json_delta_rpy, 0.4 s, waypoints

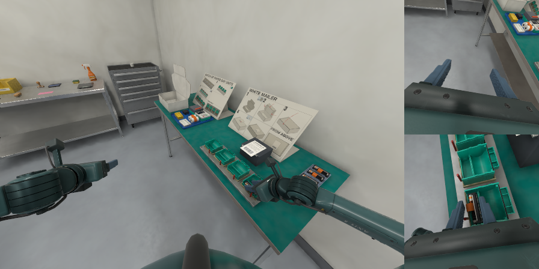R 434 -215 47, 57 32 -76, 49 -87 0, 32. L 433 335 192, 80 16 -58, 19 -98 -1, 83. Base. Camera 117 -3 545, 81 -2 -59, -3 -100 0

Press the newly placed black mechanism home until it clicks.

{"right": {"position": {"x": -0.5, "y": 0.6, "z": 6.9}, "grip": 0.38}, "left": {"position": {"x": 0.0, "y": 0.0, "z": 0.1}}, "base": {"forward": 0.1, "left": 0.1, "turn_left": 0.0}}
